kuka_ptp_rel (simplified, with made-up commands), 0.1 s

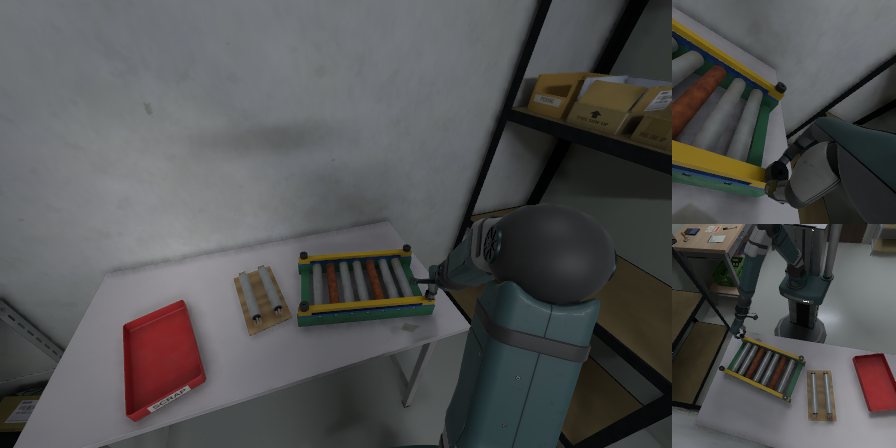R joints 23 20 126 -2 0, 523 -176 104, -1 0 -100, 92 -39 -1, 12, tips 15 28 124, 15 65 125, 6 44 73. Torso joints 543. Base. Head -5 37. Camera 27 165 760, 80 -8 -60, -9 -100 0

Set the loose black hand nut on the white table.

PTP_REL {A1 -0.01, A2 -0.15, A3 0.02, A4 0.14, A5 0.00}
GRIP(0.0)
SET_middle({middle_x 0.0, middle_y 0.1, middle_z -1.7})
